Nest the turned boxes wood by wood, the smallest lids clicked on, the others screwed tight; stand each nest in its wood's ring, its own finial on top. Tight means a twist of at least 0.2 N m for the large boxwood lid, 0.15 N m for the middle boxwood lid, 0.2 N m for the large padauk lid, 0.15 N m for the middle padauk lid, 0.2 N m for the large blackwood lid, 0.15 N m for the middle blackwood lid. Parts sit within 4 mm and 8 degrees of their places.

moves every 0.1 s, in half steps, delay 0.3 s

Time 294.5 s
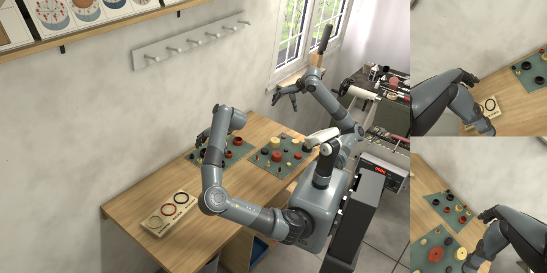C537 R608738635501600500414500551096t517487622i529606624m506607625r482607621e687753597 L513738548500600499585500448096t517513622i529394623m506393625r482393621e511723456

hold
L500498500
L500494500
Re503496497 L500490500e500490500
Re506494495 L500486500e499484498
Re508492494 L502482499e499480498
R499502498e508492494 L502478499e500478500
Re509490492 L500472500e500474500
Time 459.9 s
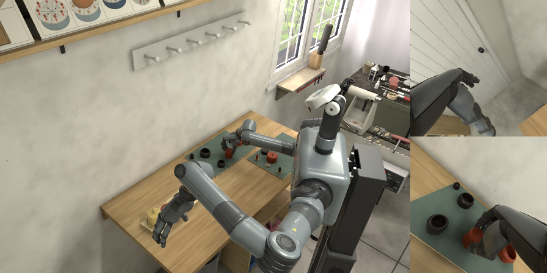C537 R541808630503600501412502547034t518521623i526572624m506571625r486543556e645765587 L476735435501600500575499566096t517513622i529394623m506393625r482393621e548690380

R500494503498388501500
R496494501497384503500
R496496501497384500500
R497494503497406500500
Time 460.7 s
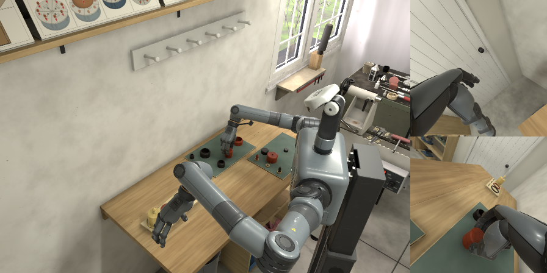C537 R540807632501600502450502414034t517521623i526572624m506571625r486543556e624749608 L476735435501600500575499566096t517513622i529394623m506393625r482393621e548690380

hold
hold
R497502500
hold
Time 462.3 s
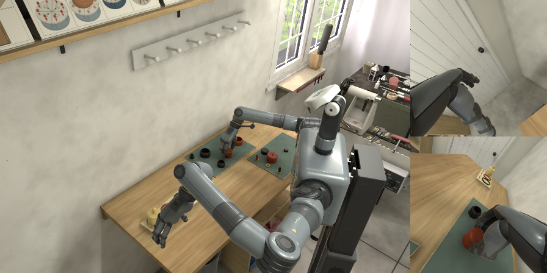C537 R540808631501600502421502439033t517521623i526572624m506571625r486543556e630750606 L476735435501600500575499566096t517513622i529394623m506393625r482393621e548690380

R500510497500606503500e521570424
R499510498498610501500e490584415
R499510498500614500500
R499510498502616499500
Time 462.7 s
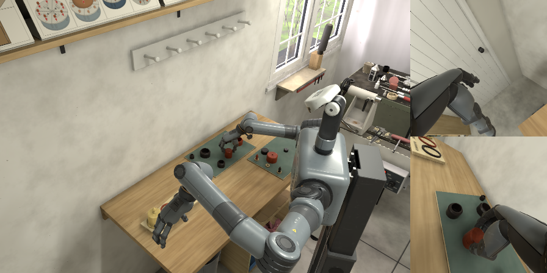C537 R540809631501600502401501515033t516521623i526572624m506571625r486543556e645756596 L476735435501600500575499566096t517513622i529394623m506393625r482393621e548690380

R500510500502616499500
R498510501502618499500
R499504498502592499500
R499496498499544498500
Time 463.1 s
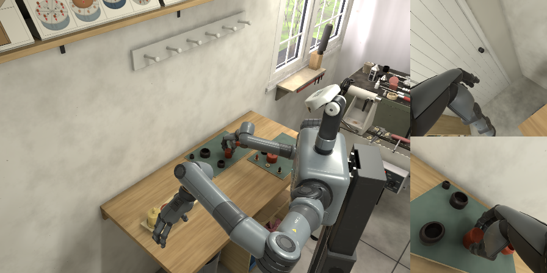C537 R540809631500600501447499585033t516521623i526572624m506571625r486543556e638774578 L476735435501600500575499566096t517513622i529394623m506393625r482393621e548690380

R501492502499484498500e514494514
R503494503500428500500e571476533
R504496499500396500500
R503496497500384500500
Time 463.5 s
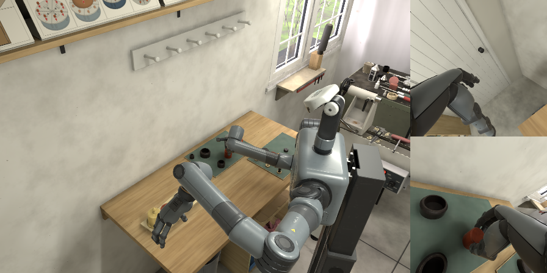C537 R540808631500600501494499600034t516521623i526572624m506571625r486543556e622781570 L476735435501600500575499566096t517513622i529394623m506393625r482393621e548690380

R500498500500384500500
R498500501498386501500
R498500501498388501500
R500498500498390501500
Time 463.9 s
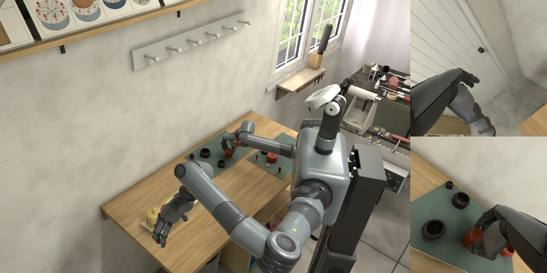C537 R540808631502600502419501559034t516521623i526572624m506571625r486543556e642770583 L477735435501600500575499566096t517513622i529394623m506393625r482393621e548690380

R500496500497388503500e470436571
R500496500497386503500
R498496501498384501500
R497496503497384500500
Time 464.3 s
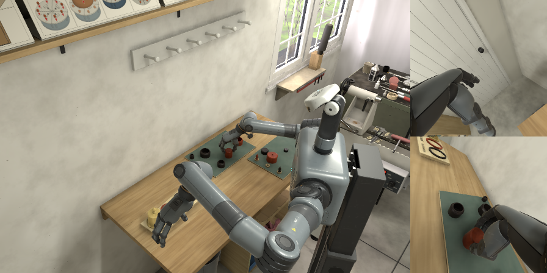C537 R541808631502600502401503489034t516521623i526572624m506571625r486543556e645756597 L476735436501600500575499566096t517513622i529394623m506393625r482393621e548690380

R497498503497402500500
R497506500497446500500
R500510497500498500500
R503510497500550500500
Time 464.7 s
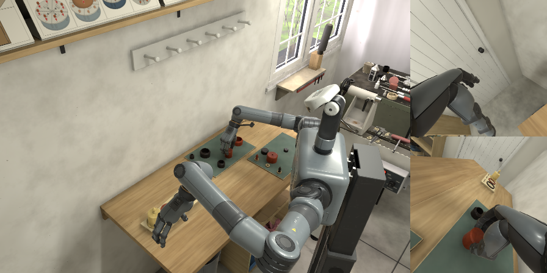C537 R540808632500600502449502414034t516521623i526572624m506571625r486543556e624748609 L476735435501600500575499566096t517513622i529394623m506393625r482393621e548690380

R503510497500584500500
R503510497499594498500
R502510499499596498500e578518462
R502510499500596500500e568524457
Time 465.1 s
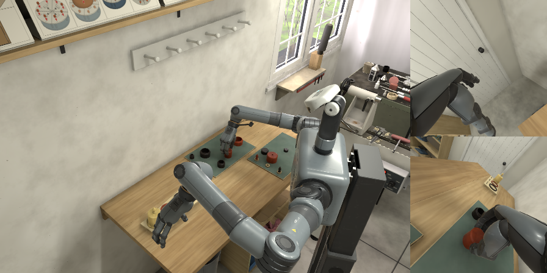C537 R540809632500600502434502425033t516521623i526572624m506571625r486543556e626749608 L476735435501600500575499566096t517513622i529394623m506393625r482393621e548690380

R502510496500596500500e553532451
R502510496498596501500e533548442
R502510499500596500500e511566431
R501512502500598500500e488578425
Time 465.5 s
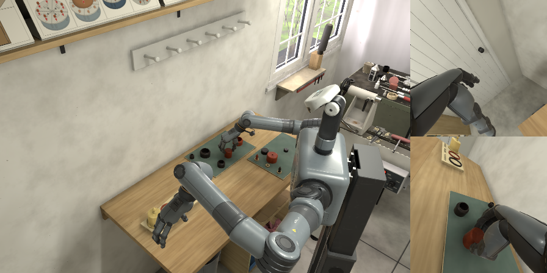C537 R540809631501600502400502496033t516521623i526572624m506571625r486543556e645754599 L476735435501600500575499566096t517513622i529394623m506393625r482393621e548690380

R501512502500582500500t507535488m500483494
R502512499502544499500
R502512499502514499500
hold
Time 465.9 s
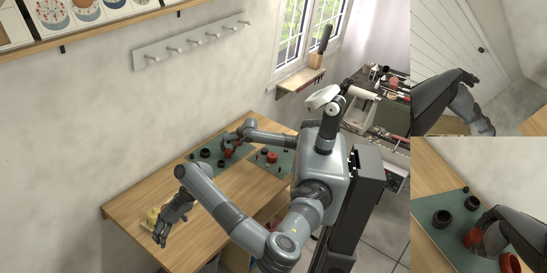C537 R540809631500600501416500554033t515522623i526572624m506571625r486543556e645765588 L476735435501600500575499566096t517513622i529394623m506393625r482393621e548690380

hold
R503514500499518498500
R503516500499534498500
R502518499497538500500
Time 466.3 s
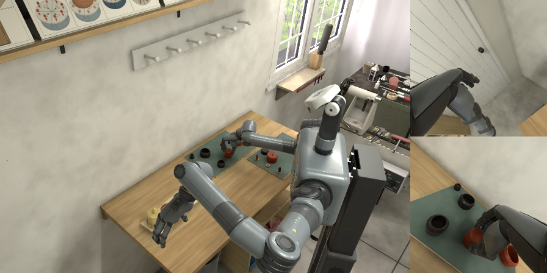C537 R540809631500600502423499563034t517521623i526572624m506571625r486543556e643769583 L476735435501600500575499566096t517513622i529394623m506393625r482393621e548690380

R502520499496538498500
R502522499497538497500
R502524499497538497500
R503524500497540497500t505536487i498481495m500482493
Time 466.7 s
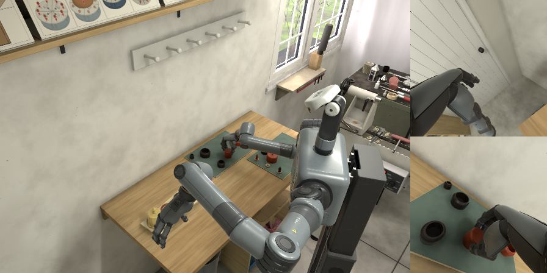C537 R540809631500600502438498579033t516521623i526572624m506571625r486543556e639773579 L476735435501600500575499566096t517513622i529394623m506393625r482393621e548690380

R502526499497538497500
R502526499497528497500
R504526499496520498500
R498502504500492500500
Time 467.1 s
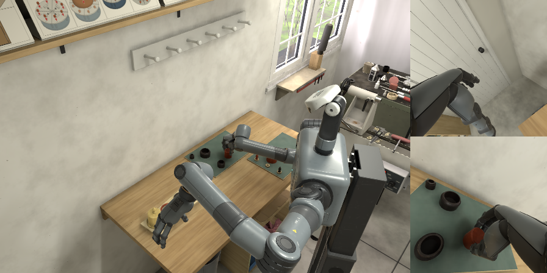C537 R540809631501600502465498594033t512522623i526571624m506572624r486543556e631778574 L476735435501600500575499566096t517513622i529394623m506393625r482393621e548690380

hold
R500506503
hold
Rt505536487m500482493
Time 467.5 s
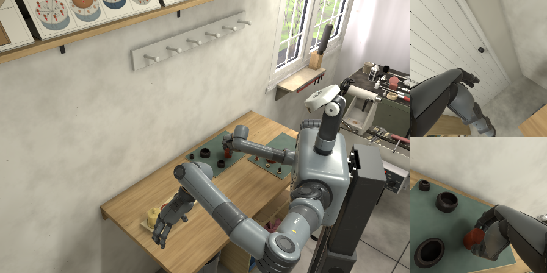C537 R539809631501600503465498594034t514521623i526571624m506572624r486543556e630778574 L476735435501600500575499566096t517513622i529394623m506393625r482393621e548690380

R501496502
R501480502
R501474502
R500482500
